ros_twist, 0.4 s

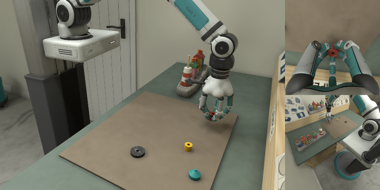R 701 -68 881, 0 0 -100, 73 68 0, 27, tips 0 -20 147, 20 -6 146, 14 19 147, -13 18 147, -19 -7 147. Base. Camera 742 -789 1292, -36 82 -44, 91 41 1

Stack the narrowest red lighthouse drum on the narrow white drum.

twist: {linear: {x: -0.081, y: 0.137, z: 0.164}, angular: {x: 0.01, y: 0.02, z: 0.04}}
gripper: {position: 0.012}
thumb: {thumb_x: 0.000, thumb_y: 0.000, thumb_z: 0.000}
index: {index_x: -0.005, index_y: 0.001, index_z: -0.002}
middle: {middle_x: -0.002, middle_y: -0.003, middle_z: -0.002}
ring: {ring_x: 0.004, ring_y: -0.002, ring_z: 0.001}
little: {little_x: 0.004, little_y: 0.003, little_z: 0.000}
cmd_vel: {linear: {x: 0.000, y: 0.000}, angular: {z: 0.000}}
